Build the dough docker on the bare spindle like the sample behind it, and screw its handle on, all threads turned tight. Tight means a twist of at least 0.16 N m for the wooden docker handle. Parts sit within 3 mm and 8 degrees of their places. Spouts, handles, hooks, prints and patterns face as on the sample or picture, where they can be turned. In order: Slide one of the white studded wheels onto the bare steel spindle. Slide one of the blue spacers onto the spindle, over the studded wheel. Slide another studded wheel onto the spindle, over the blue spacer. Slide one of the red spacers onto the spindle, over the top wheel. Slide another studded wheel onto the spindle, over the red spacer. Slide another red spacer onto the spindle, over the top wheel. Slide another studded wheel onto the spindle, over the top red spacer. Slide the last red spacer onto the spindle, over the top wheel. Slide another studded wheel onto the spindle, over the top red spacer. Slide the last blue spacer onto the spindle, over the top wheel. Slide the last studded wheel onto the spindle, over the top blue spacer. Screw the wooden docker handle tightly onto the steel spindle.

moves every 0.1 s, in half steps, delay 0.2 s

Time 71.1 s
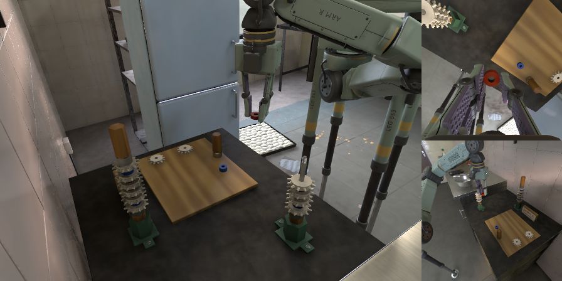C531 R523564389500600501412499547023e607541381

R546510408497522500500e541504506
R544516413499520501500e540500507
R538516425500516500500e527504504
R527510448499512499500
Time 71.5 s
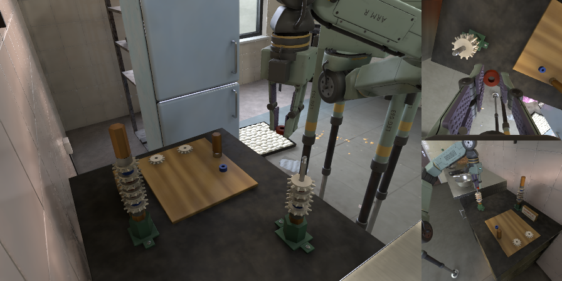C531 R534565369500600500421500562023e616541382

R515508467499508499500
R507504484
hold
hold
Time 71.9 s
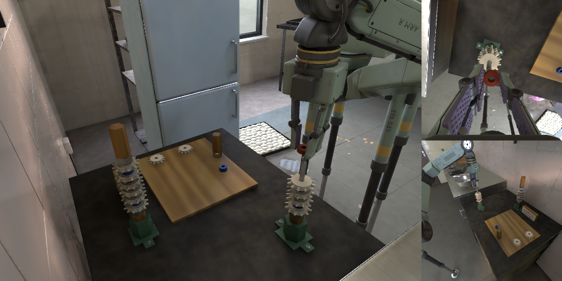C531 R539567359500600501426500568023e618543382

hold
R499510501
R499520501
R500530500
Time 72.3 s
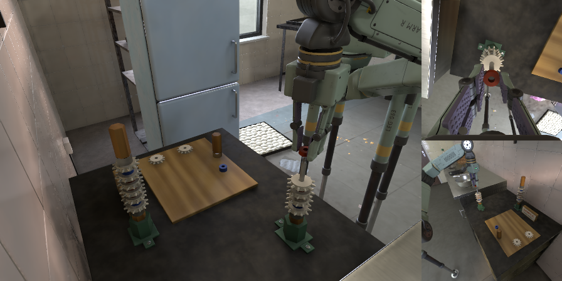C531 R539568359500600500426500568023e618543382

R501536501
R501546501
R500552500
R500544500e513514498
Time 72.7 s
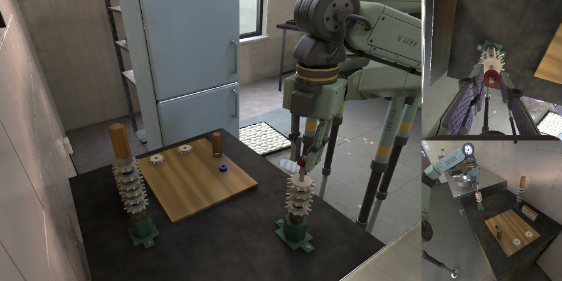C531 R539576359500600500426500568023e620547381

R500532500500500500510e513500504
R500514500499500501509e507496504
hold
R500500500500500500500
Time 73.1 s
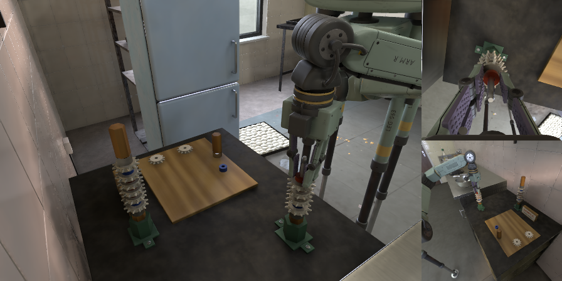C531 R539583359500600500426500568029e622549381

hold
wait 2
R500488500500500500538
R500472500
R500446500
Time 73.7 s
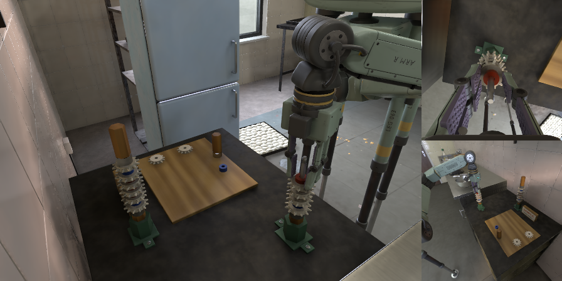C531 R539583359500600500426500568032e622548381

R499428501
R492428514
R484440529
R467460552500498500500
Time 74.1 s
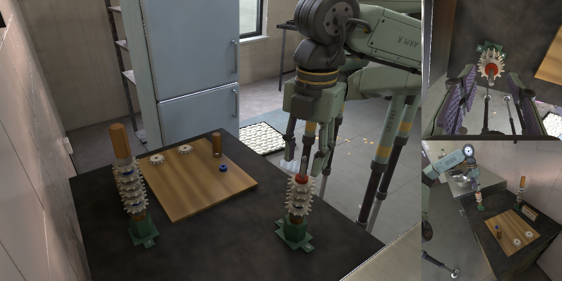C531 R539570359500600500426500567057e619542383

R454484575
R444504585500498500500e468480502
R439516588e462480502
R440526584500498500500
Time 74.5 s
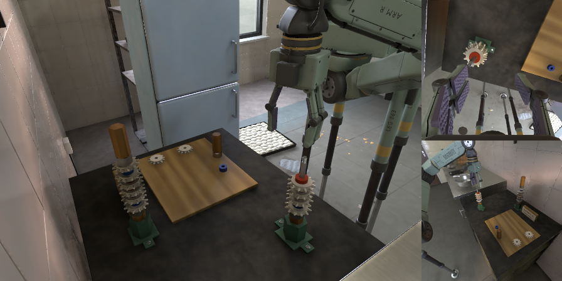C531 R531564372500600500426500567070e612537384

R438532582501496501500
R438534577
R438536577
R437538578e429520491
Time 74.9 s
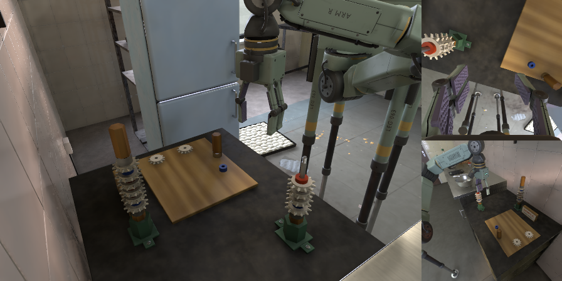C531 R517569390500600499424500565070e602535384

R438540577500498500500e423526491
R438540577e425514501
R437540578501498501500e424508508
R437538578501498501500e415528505
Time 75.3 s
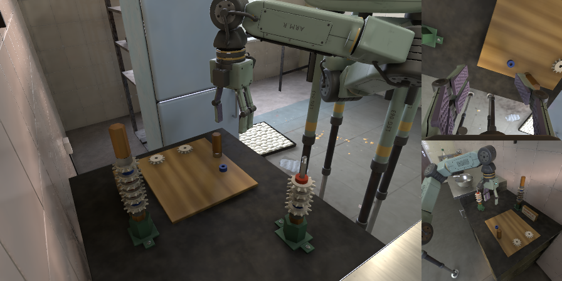C531 R504578407500600499423501564070e586538383

R437538575e412532508
R436540577501498501500
R438540577
R437540578
